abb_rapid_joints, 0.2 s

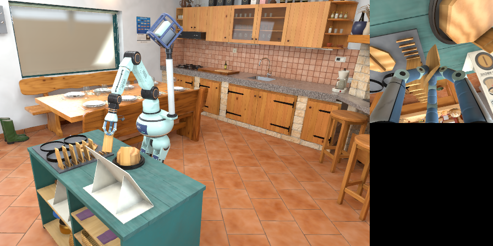R joints -18 25 115 -7 16 -27, 489 161 193, 30 9 -95, 59 77 26, 6, tips 0 -14 147, 7 7 144, -6 7 144. Torso joints 311. Base. Camera 1349 1705 897, -69 -65 -34, -69 72 3
MoveAbsJ [-18.2,25.2,115.5,-6.6,16.3,-27.2], vmax, fine, tool0;
g_MoveTo 5.7;
Set_thumb [0.0,-14.1,146.8];
Set_index [6.7,6.6,143.6];
Set_middle [-6.3,6.5,143.9];
Set_torso [311.3];
Set_base [0.0,0.0,0.0];

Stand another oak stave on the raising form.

MoveAbsJ [-20.6,26.7,111.3,-5.1,22.5,-47.2], vmax, fine, tool0;
g_MoveTo 0.0;
Set_thumb [0.0,0.9,138.8];
Set_index [-2.2,-2.4,137.6];
Set_middle [3.7,-3.5,136.9];
Set_base [-0.2,0.0,0.0];
